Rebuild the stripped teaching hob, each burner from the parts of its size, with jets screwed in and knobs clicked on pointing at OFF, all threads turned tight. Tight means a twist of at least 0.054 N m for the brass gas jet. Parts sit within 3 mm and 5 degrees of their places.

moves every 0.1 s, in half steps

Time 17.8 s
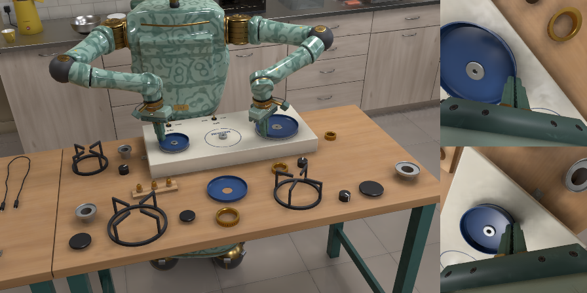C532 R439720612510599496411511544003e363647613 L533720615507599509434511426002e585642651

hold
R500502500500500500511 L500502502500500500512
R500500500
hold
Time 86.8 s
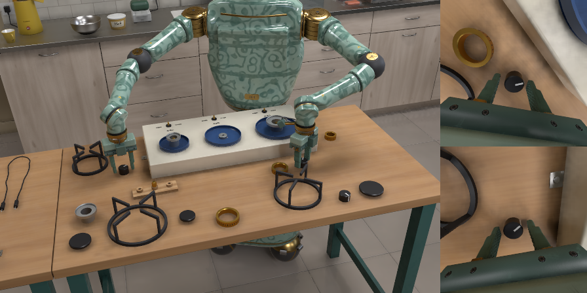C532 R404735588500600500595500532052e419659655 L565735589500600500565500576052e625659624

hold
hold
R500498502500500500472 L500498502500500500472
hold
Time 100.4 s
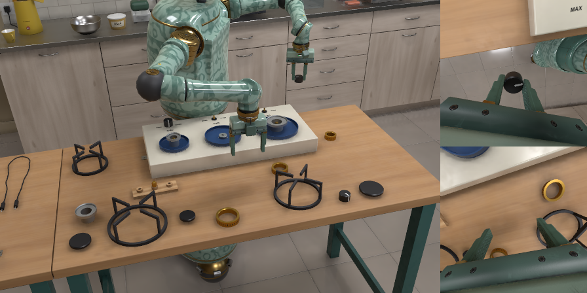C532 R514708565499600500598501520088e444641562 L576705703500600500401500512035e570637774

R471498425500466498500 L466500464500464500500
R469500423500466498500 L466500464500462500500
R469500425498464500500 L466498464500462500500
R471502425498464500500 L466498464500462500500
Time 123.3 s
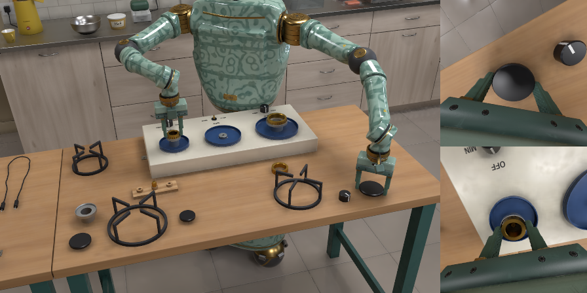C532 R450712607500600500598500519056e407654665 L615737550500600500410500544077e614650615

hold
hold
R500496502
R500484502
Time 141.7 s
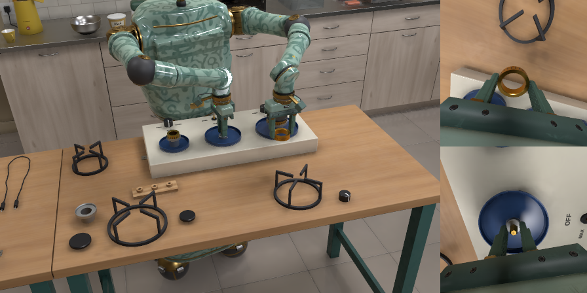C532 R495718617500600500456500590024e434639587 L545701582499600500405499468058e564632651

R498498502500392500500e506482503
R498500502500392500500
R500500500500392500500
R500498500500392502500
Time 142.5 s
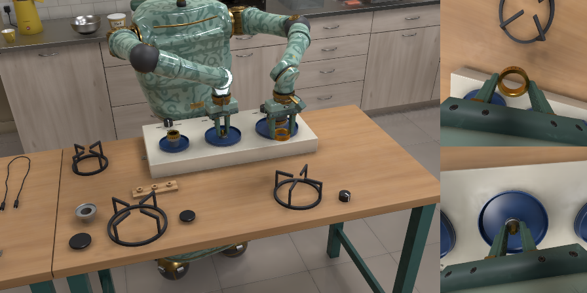C532 R495718617501600500411501454024e437630589 L545701582499600500405499468058e564632651

R500498502500478500500
R500498502
R498500500500500500500
R498500500500500500476
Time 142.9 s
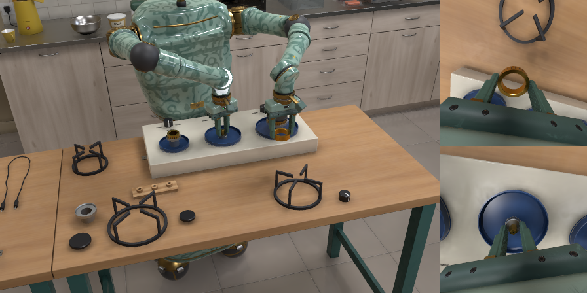C532 R495718617501600500416501445024e437630589 L545701582499600500405499468058e564632651

hold
hold
hold
R498498500500508500500
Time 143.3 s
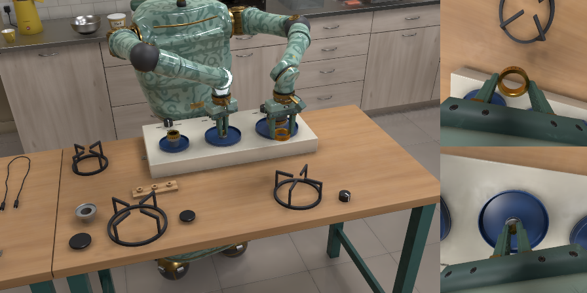C532 R495718617501600500416501446013e437630589 L545701582499600500405499468058e564632651

R498498500500544500500
R498498500500586500500
R498498500500606500500
R498498500500610500500
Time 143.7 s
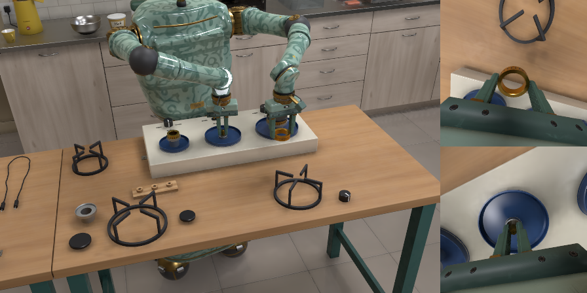C532 R495718617501600500400501504013e436632589 L545701582499600500405499468058e564632651

R498498500500608500500
R498498500500608500500
R498498500500608500500
R498498500500608500500e491530495
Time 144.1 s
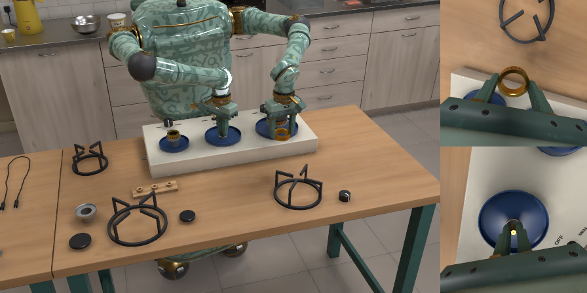C532 R495718617501600500434500575013e434637588 L545701582499600500405499468058e564632651

R498498500500610500500
R498498500500608500500
R498498500500606500500
R498498500500608500500
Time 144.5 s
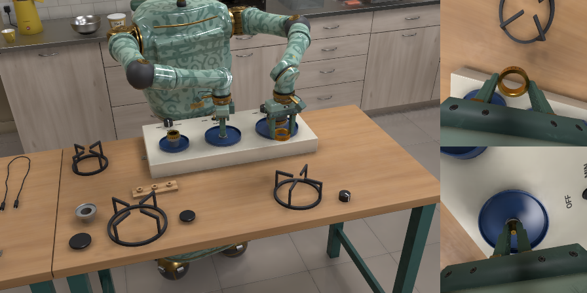C532 R495719617501600500508500600013e432643587 L545701582499600500405499468058e564632651

R498498502500610500500
R498498502500606500500
R498498502500606500500
R498498502500608500500
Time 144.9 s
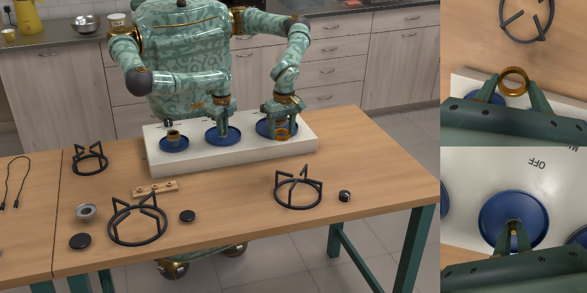C532 R495719617501600500578499563013e431649587 L545701582499600500405499468058e564632651

R498498502500608500500
R498498502500608500500
R500498502500610500500
R500498502500600500500
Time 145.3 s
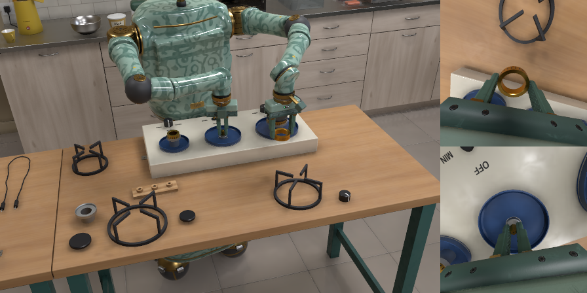C532 R495719617500600500599500488013e430656587 L545701582499600500405499468058e564632651

R500498502500564500500
hold
hold
hold
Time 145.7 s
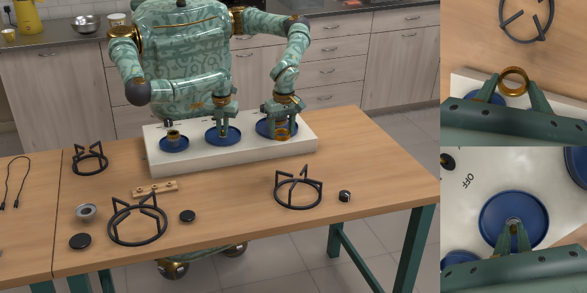C532 R495719617500600500595500470013e429658588 L545701582499600500405499468058e564632651

R500498502500538500500
R500498502500576500500e495532507
R500496502500590500500
R500496502500594500500
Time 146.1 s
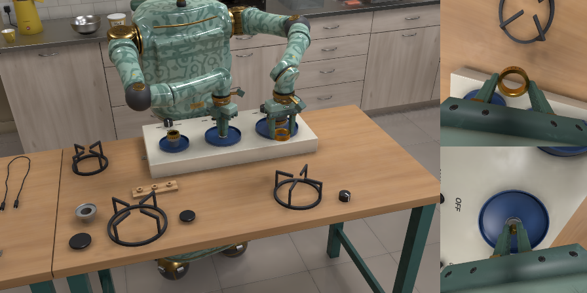C532 R495719617500600500567500426013e428663589 L545701582499600500405499468058e564632651

R500496502500596500500
R500496502500586500500
R500496502500554500500
R502496502500518500511
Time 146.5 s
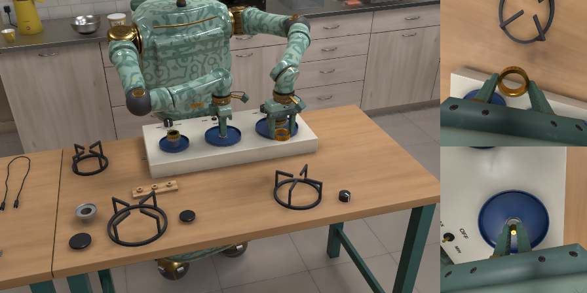C532 R495719617500600500522500403013e428669590 L545701582499600500405499468058e564632651

hold
hold
R498500502500500500500
R498500502500494500500
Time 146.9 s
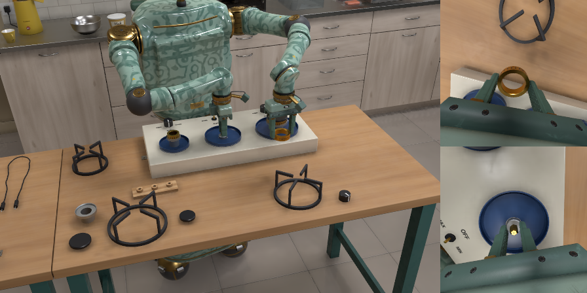C532 R495719617500600500523500403024e428669590 L545701582499600500405499468058e564632651

R498500500500456500500
R498500500500414500500
R500500500500396500500
R500498502500392500500
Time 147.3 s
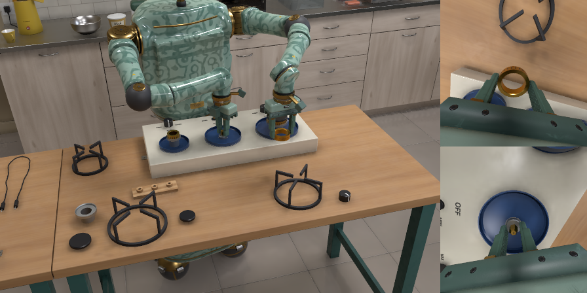C532 R495719617500600500575500434024e429664589 L545701582499600500405499468058e564632651

R498498502500392500500
R498498500500392500500
R498498500500394500500
R500500500500394500500
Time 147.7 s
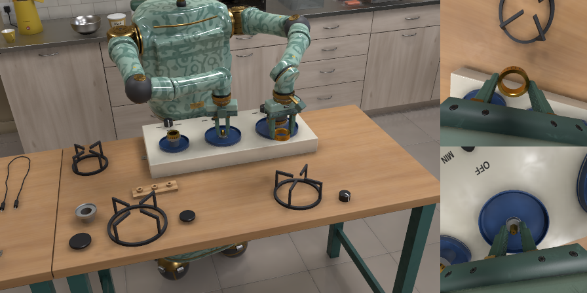C532 R495719617500600500600500509024e430656587 L545701582499600500405499468058e564632651

R500500502500392500500
R498498502500394500500
R498498500500392500500
R500498500500392500500
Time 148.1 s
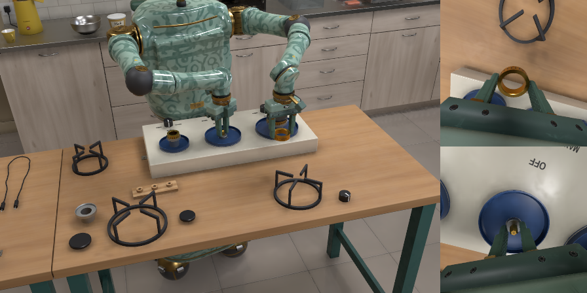C532 R495719617500600500563500578024e431648587 L545701582499600500405499468058e564632651

R500498500500392500500
R498498502500392500500
R498500502500392500500
R500500500500394500500e504480502
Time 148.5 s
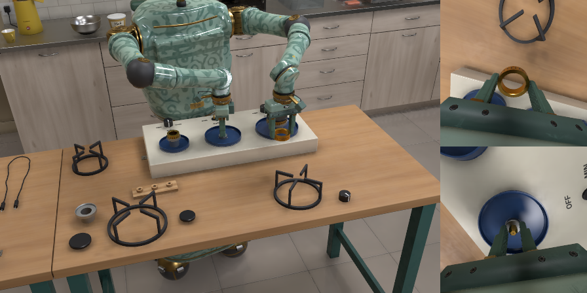C532 R495719617501600500488500599024e433642587 L545701582499600500405499468058e564632651

R500498500500392502500
R498498500500392502500
R500498500502392500500
R500500500502392500500
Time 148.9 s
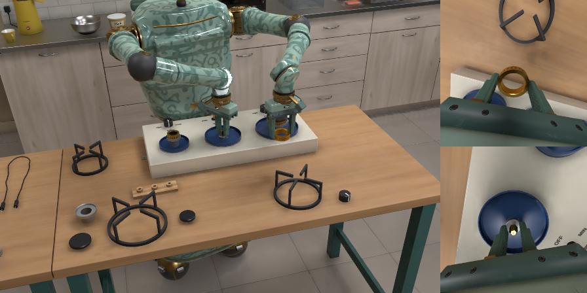C532 R495719617501600500420500559024e434637588 L545701582499600500405499468058e564632651

R498500502500392500500
R498498502500392500500
R498498502500394500500
R500498500500394500500
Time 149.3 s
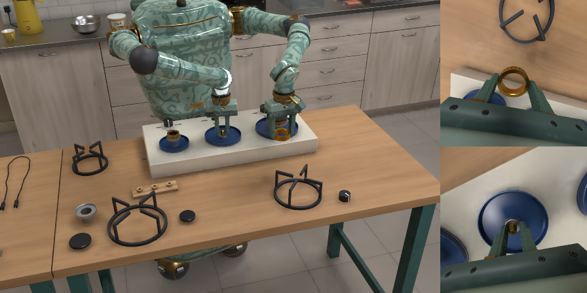C532 R495719618501600500401501483024e436632589 L545701582499600500405499468058e564632651

R500500500500392500500
R500500500500402500500
R498500500500436502500
hold
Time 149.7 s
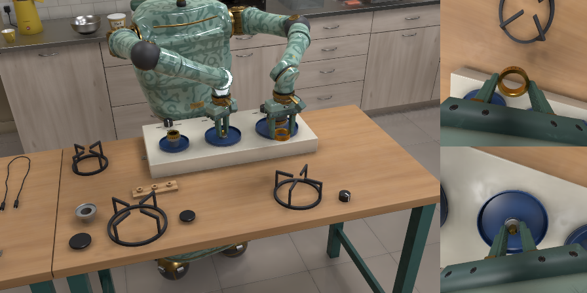C532 R495719617500600500427500432024e437629590 L545701582499600500405499468058e564632651

R500498502500496500500
hold
R500498500500500500476
R498498500500502500500
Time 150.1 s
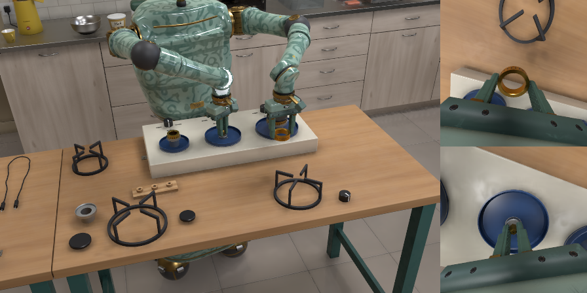C532 R495719618500600500427500431013e438629590 L545701582499600500405499468058e564632651

hold
hold
R498500500500524500500
R498500500500566500500
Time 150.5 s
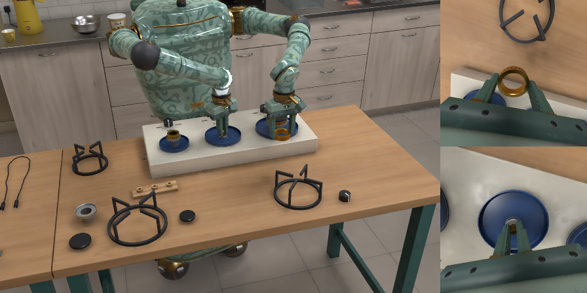C532 R495719618500600500419501442013e437629590 L545701582499600500405499468058e564632651

R498498500500598500500
R498498500500608500500
R498498500498608500500e491524493
R498498500498610500500
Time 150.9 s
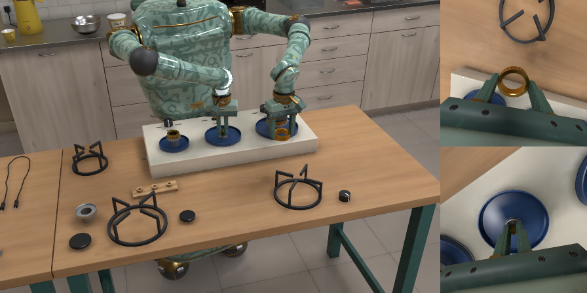C532 R495719618500600500401500517013e436633589 L545701582499600500405499468058e564632651

R498498500500610500500
R498498500500610500500
R498498500498606500500
R498498500500606500500
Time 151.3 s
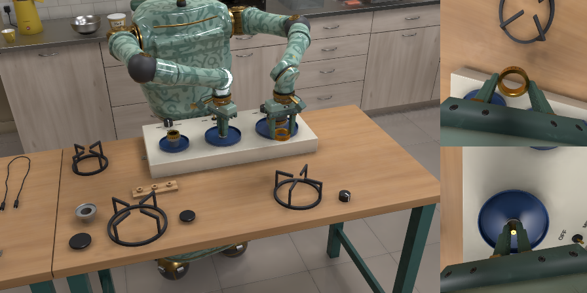C532 R495719617500600500444500583013e434638588 L545701582499600500405499468058e564632651

R498498500500610500500
R498498500498608500500
R498498500500606500500
R498498502500610500500
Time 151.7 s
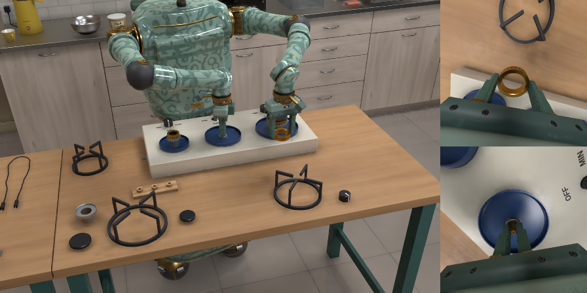C532 R495719617500600500521499598013e432644587 L545701582499600500405499468058e564632651

R498498502500608500500
R498498502500608500500
R498498502500584500500
R498498502500540500500
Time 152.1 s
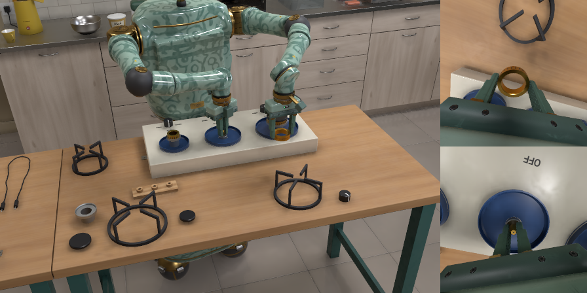C532 R495719617501600500578499563013e431649587 L545701582499600500405499468058e564632651

hold
hold
R498498502500542500500
R498498502500584500500
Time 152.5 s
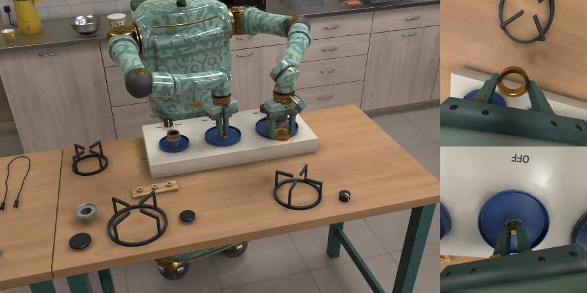C532 R495719617500600500590499544013e431651587 L545701582499600500405499468058e564632651

R498498502500600500500
R498498502500600500500
R500498502500602500500
R500498502500602500500e495540507
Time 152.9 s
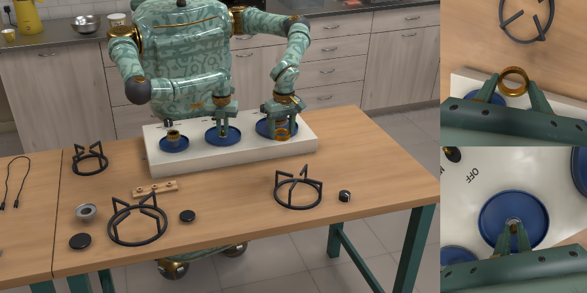C532 R495719617500600500595500470013e429657587 L545701582499600500405499468058e564632651

R500498502500604500500
R500498502500602500500
R500498502500602500500
R500498502500594500500
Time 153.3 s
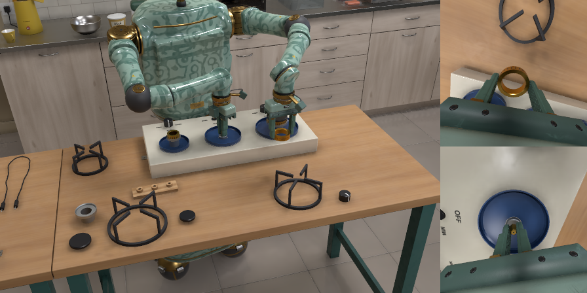C532 R495719617500600500549500413013e428665589 L545701582499600500405499468058e564632651

R500496502500560500500
R500496502500522500511
hold
R500498502
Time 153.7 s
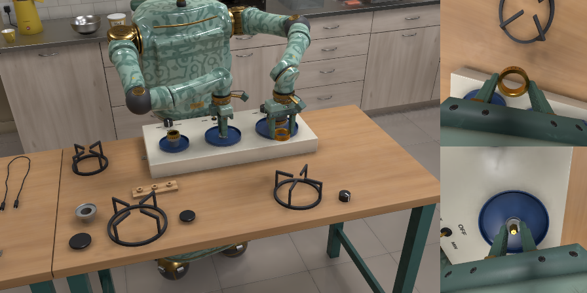C532 R495719617500600500532500405024e428667590 L545701582499600500405499468058e564632651

R500500502
R500500502500492500500
R498500500500454500500
R498500500500414500500
R500498500500396500500
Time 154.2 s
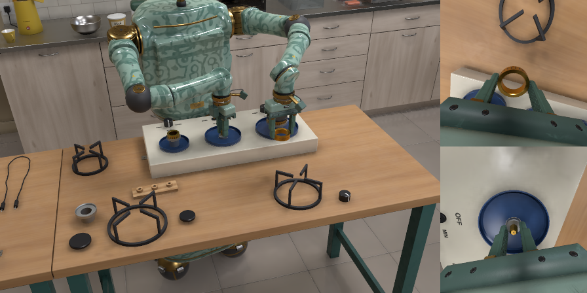C532 R495719617500600500561500421024e428664589 L545701582499600500405499468058e564632651

R500498502500392500500
R498498502500394500500
R498500500500392500500
R498500500500392500500
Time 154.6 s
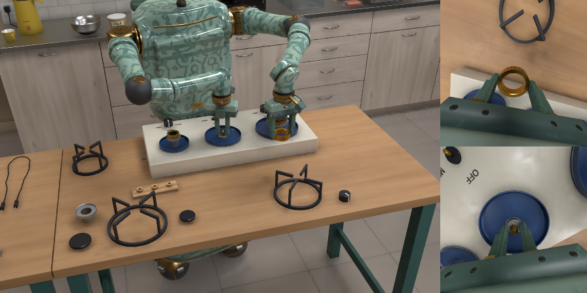C532 R495719617500600500599500489024e430656587 L545701582499600500405499468058e564632651

R500498500500394500500
R500498502500394500500
R500498502500392500500
R498498500500392500500
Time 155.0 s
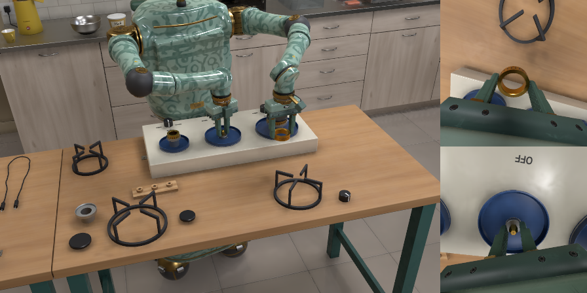C532 R495719617500600500577500564024e431649587 L545701582499600500405499468058e564632651

R498498500500392500500
R498500500500394500500
R500500500500392500500
R500498500502392500500
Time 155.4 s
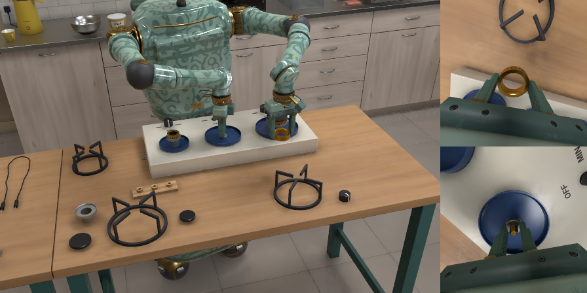C532 R495719617501600500507500600024e433642587 L545701582499600500405499468058e564632651

R500498502500392500500
R498500502500392500500
R498498502500392502500
R500498500500394502500
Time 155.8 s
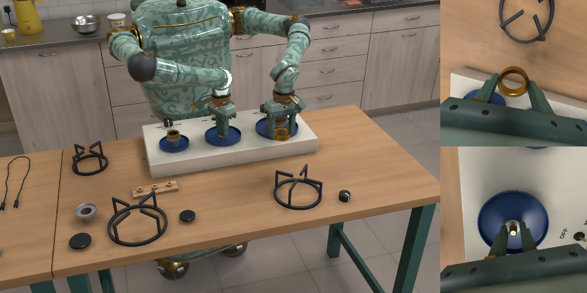C532 R495719617500600500432500574024e435637588 L545701582499600500405499468058e564632651

R500500500500394500500
R498500500502394500500e504486504
R498498500502394500500
R500498500500392500500
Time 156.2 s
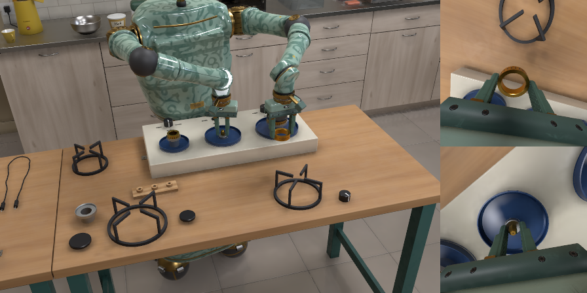C532 R495719617500600501400500503024e436633589 L545701582499600500405499468058e564632651

R500498502500392500500
R498498502500392500500
R498500500500398500500
R500500500500436500500
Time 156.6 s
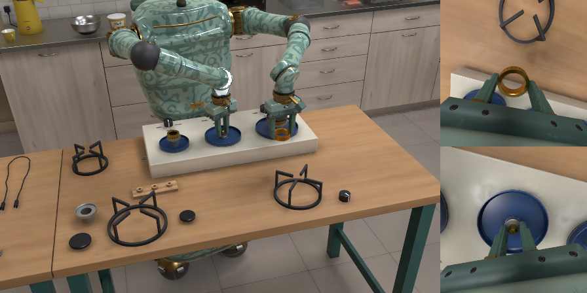C532 R495719617501600500427501431024e437629590 L545701582499600500405499468058e564632651

R500498502500478500500
hold
hold
R498500500500500500476
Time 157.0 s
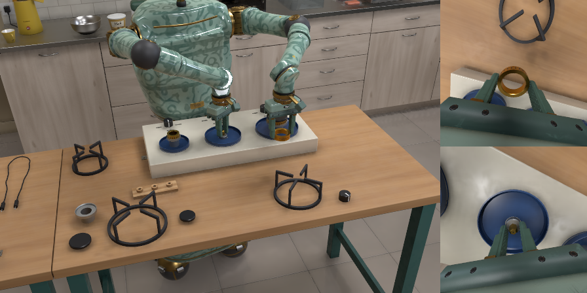C532 R495719618501600500435501424024e438628590 L545701582499600500405499468058e564632651

hold
hold
hold
R498500500500508500500
R498500500500546500500
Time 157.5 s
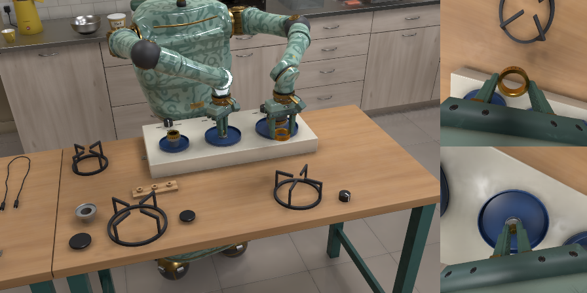C532 R495719618501600500433501426013e438628590 L545701582499600500405499468058e564632651

R498500500500586500500
R498500500500604500500
R498500498500608500500
R498500498500608500500
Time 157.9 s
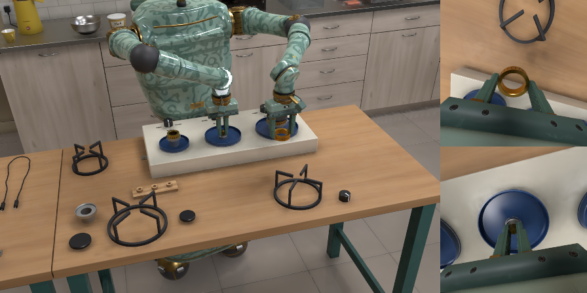C532 R495719618501600500401501486013e436631589 L545701582499600500405499468058e564632651

R498500498500610500500
R498500498500610500500
R498500498500610500500e489528493
R498500500498610500500
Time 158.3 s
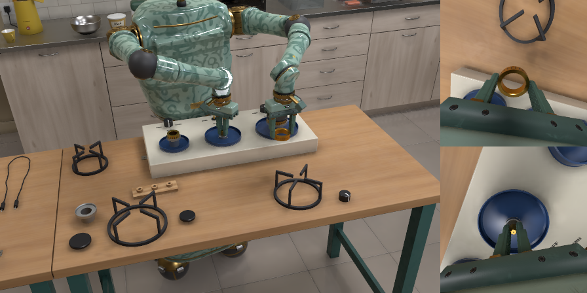C532 R495719618501600501422500562013e435636588 L545701582499600500405499468058e564632651

R498500500498608500500
R496500500500610500500
R496500500500604500500
R496500500500564500500
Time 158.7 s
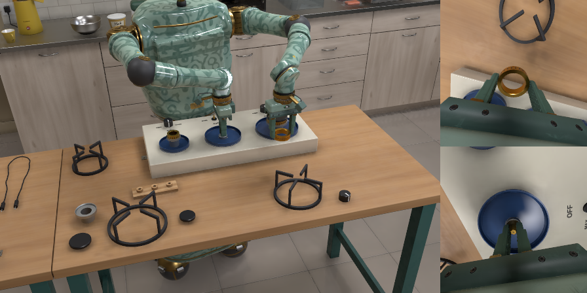C532 R495719617501600500488500599013e433641587 L545701582499600500405499468058e564632651

R496500500500524500500
hold
hold
R498500502500544500500
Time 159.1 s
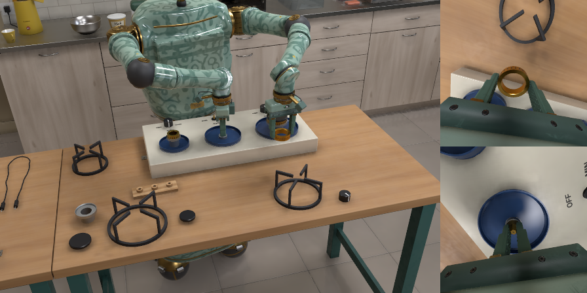C532 R495719617501600500499500600013e433642587 L545701582499600500405499468058e564632651

R498500502500588500500
R498498502500606500500
R498498502500606500500
R498498502500606500500
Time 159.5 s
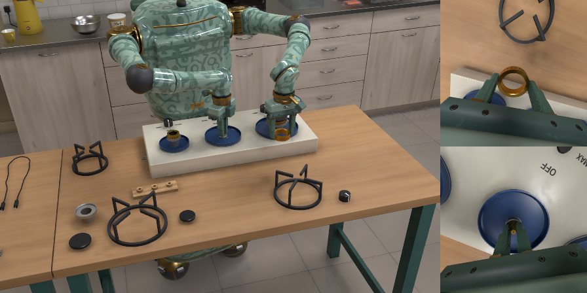C532 R495719617501600500564500577013e431647587 L545701582499600500405499468058e564632651

R498498502500604500500
R498498504500606500500
R500498504500604500500
R500498504500604500500
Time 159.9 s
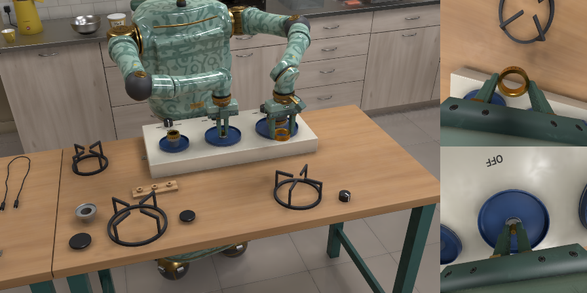C532 R495719617500600500600500509013e430654587 L545701582499600500405499468058e564632651

R500498504500604500500e495540507
R500498504500604500500
R500498504500606500500
R502498504500604498500
